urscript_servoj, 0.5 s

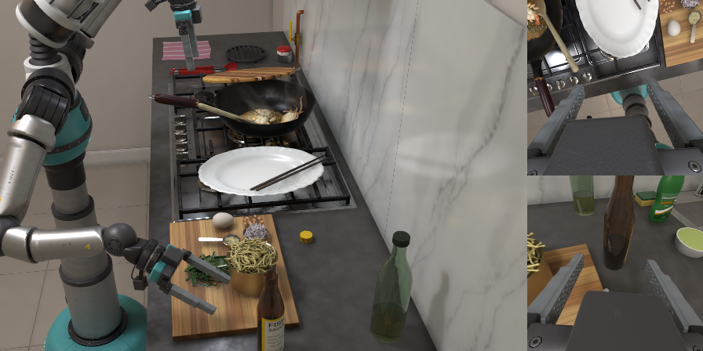R joints -34 45 40 109 35 -35 21, 377 -561 127, 83 -37 -42, -41 -91 1, 80. L joints 136 23 -103 90 -53 93 -125, 372 31 396, 11 -2 -99, -17 -99 0, 80. Torso joints 337. Camera 343 -1476 1022, 12 82 -55, 99 -14 0
servoj([-0.5853, 0.7821, 0.6967, 1.8949, 0.6073, -0.6109, 0.3685]) # right
rq_move(0) # right
servoj([2.3772, 0.3986, -1.7896, 1.5715, -0.9238, 1.6295, -2.1827]) # left
rq_move(0) # left
set_torso([0.337])

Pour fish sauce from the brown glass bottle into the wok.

servoj([-0.5628, 0.7648, 0.6760, 1.8830, 0.5772, -0.6083, 0.3734]) # right
servoj([2.3765, 0.3976, -1.7900, 1.5701, -0.9239, 1.6298, -2.1827]) # left
